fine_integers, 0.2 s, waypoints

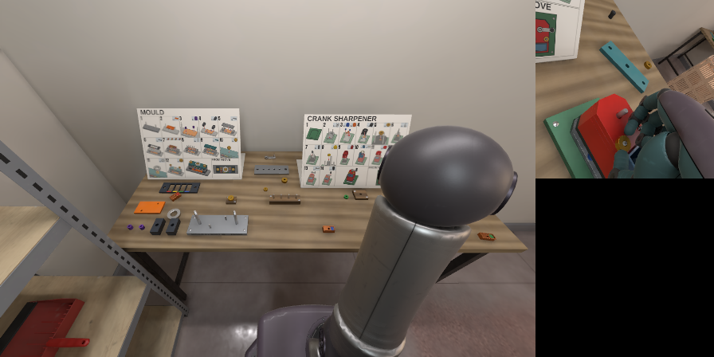R 423 -332 869, -3 -8 -100, 49 -87 6, 9, tips 18 29 107, 18 64 108, 7 43 74, -10 40 66, -21 39 60. Base. Head 0 45. Camera 23 153 1417, 71 0 -71, 0 -100 0
42345,-33168,86915,29654,7836,-758,940,1762,2930,10673,1795,6414,10823,662,4327,7419,-981,4045,6587,-2135,3874,5961,0,0,0,15,7820

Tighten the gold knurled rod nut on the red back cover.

42334,-33159,86860,30070,5657,-695,529,1759,3121,10618,1840,5931,10820,662,4319,7386,-984,4044,6594,-2074,3876,5906,-2,-22,0,15,7822
